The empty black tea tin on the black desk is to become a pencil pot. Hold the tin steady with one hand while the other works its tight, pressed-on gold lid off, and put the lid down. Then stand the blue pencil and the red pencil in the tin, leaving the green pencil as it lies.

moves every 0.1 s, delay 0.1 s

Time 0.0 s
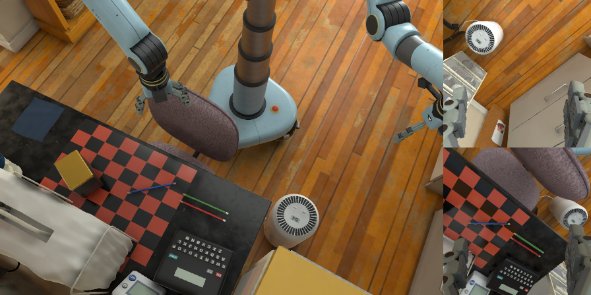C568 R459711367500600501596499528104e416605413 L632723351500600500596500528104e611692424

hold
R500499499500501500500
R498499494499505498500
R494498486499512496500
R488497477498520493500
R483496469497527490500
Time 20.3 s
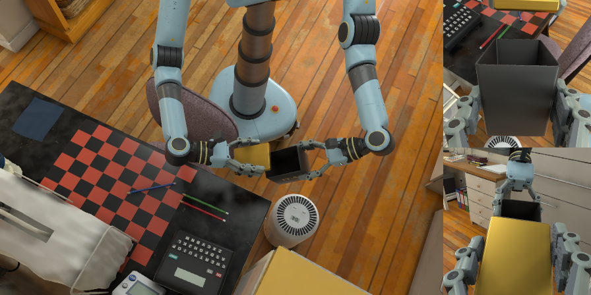C568 R520735340598520500503483402079e448726420 L554745338419558494493500600076e594700420

R448526507501506507500
R448526507502506507500
R447525508502506507500
R447525508502506508500
R447525508502506508500
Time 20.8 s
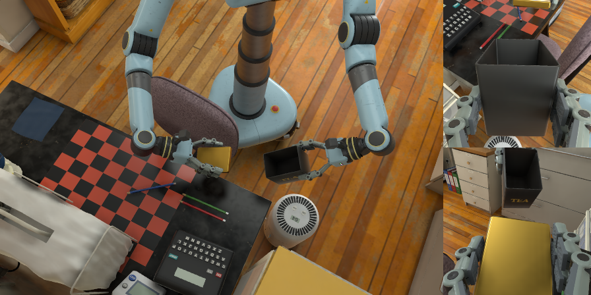C568 R492749343594532490494485401079e429720429 L554746338419558494493500600076e594700420

R448525508501507508500
R448525509501507508500
R447524510502507508500
R447524510502507508500
R447524509501508508500
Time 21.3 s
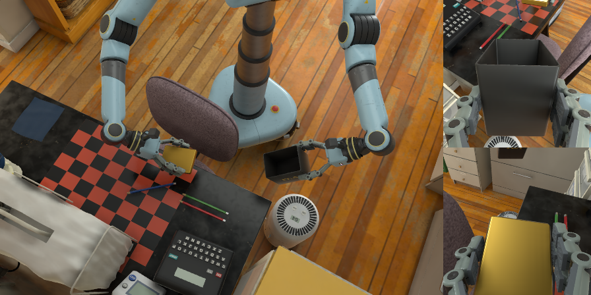C568 R464762347587545479484487402079e416712436 L554745338419558494493500600077e594700420

R447523510501508509500
R448523511502508509500
R450523510502508508500
R454523510501507508500
R466521508501505506500
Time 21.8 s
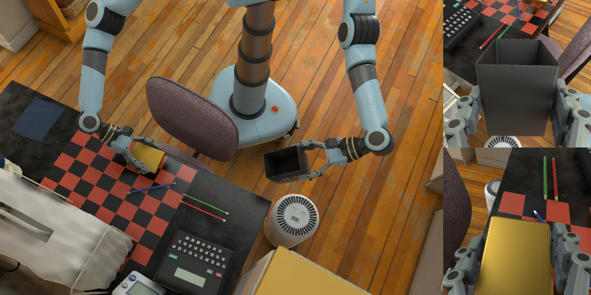C568 R437775352576557469472486405079e410706440 L554745338419558494493500600077e594700420

R479520505501504504500
R491518502500502503500
R498516501
R500511501
R501506500
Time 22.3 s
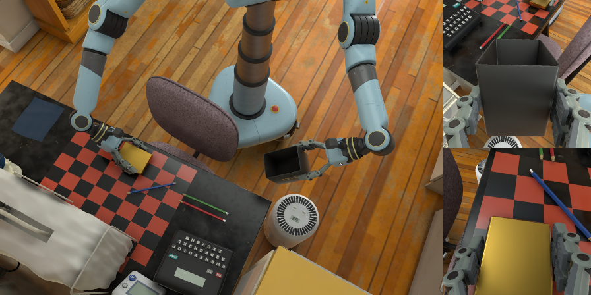C568 R429784354571561466468485406079e413709437 L554745338419558494493500600077e594700420

R501506501
hold
hold
R501506501499500501516
hold
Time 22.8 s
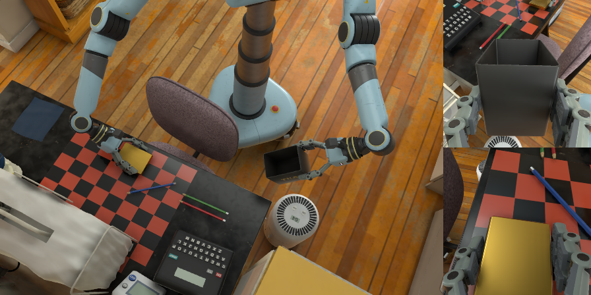C568 R429785354572561467468486406081e414710437 L554745338419558494493500600077e594700420

hold
hold
R499503501
hold
hold
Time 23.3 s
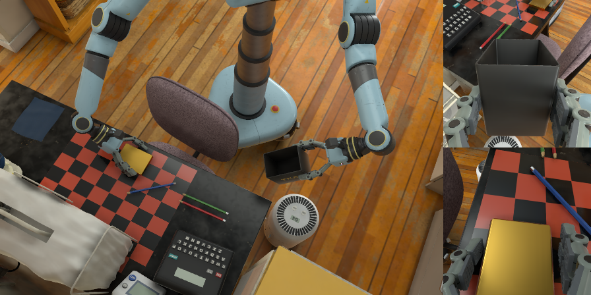C568 R429785353572561466468486406093e414710437 L554745338419558494493500600077e594700420

R499497501
R502489500498499501500
R512479497498497499500
R524473495499496496500
R537473492499494494500
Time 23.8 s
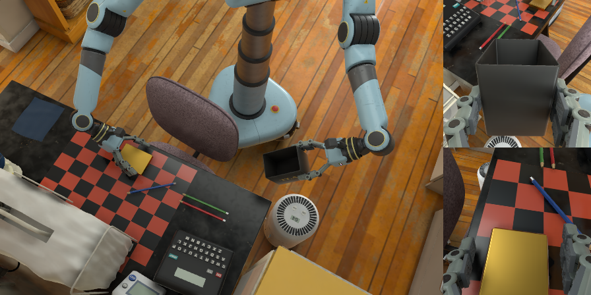C568 R434778353574560468471485406097e410707439 L554745338419558494493500600077e594700420

R548476490498492492503
R553477489498492491503
R554477489499492491500
R555477489498492491500
R555477490498492491500
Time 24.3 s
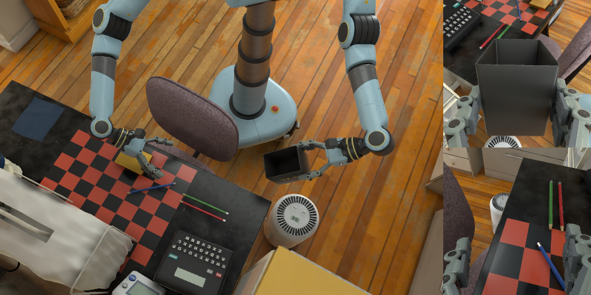C568 R461766347585547478482486403100e417713436 L554745338419558494493500600077e594700420

R554477491498492491500
R553476491498493491500
R553476491498493492500
R554476491499493492500
R554476491499493492500
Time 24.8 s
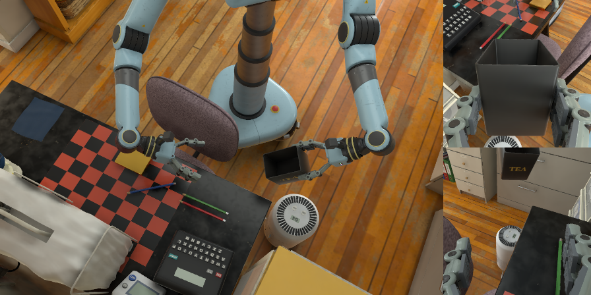C568 R489753343594533489493485401100e431721428 L554745338419558494493500600077e594700420

R553476492498494492503
R553476493498494493500
R553475494498494493500
R553475495499493493500
R552476495499494493500
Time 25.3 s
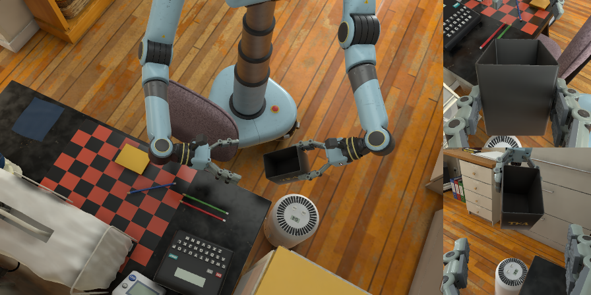C568 R517741339598521500503483402103e450726419 L554745338419558494493500600077e594700420

R550479496499494494500
R546484497499495495500
R537495499499496496500
R527506500
R517513501
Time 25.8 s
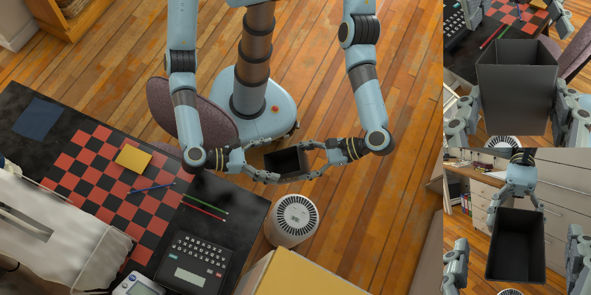C568 R539736338599512508510481402103e468726413 L554746338419558494493500600077e594700420

R510513501
R505510501500500500500
R503505501
hold
hold
